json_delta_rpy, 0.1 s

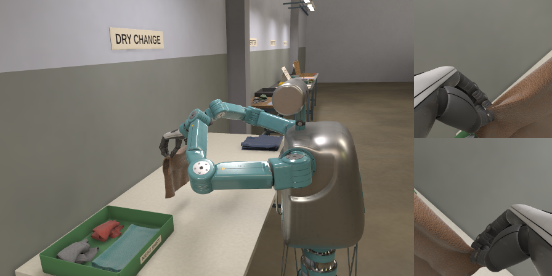R 618 -110 1118, 26 0 -97, 97 0 26, 0, tips 15 37 124, 22 51 126, 6 51 126. L 617 92 1117, 26 0 -97, -97 0 -26, 1, tips 15 -41 123, 20 -58 125, 5 -56 125. Base. Camera -7 1250 1539, 35 -90 -26, -94 -35 -5

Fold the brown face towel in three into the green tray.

{"left": {"grip": 0.00}, "base": {"forward": 1.4, "left": 31.8, "turn_left": -0.1}}
